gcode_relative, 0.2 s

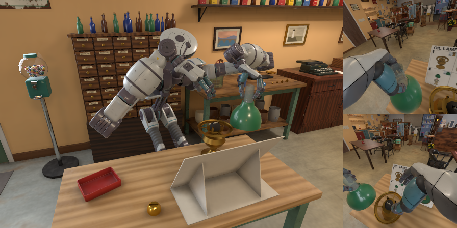R 621 -154 379, 5 51 -86, 99 -10 0, 82, tips 21 6 153, 30 109 155, 6 109 154. L 657 120 319, 21 -28 -94, -86 -50 -4, 38, tips 21 -27 153, 30 -85 155, 6 -85 154. Camera 1325 -767 676, -78 48 -41, 52 85 -1

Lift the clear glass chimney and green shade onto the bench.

T1 G91 G1 X0.0 Y0.0 Z0.0 A0.0 B0.0 C0.0 S82.6
T2 G91 G1 X-0.4 Y-1.0 Z-44.2 A0.0 B0.0 C0.0 S23.3
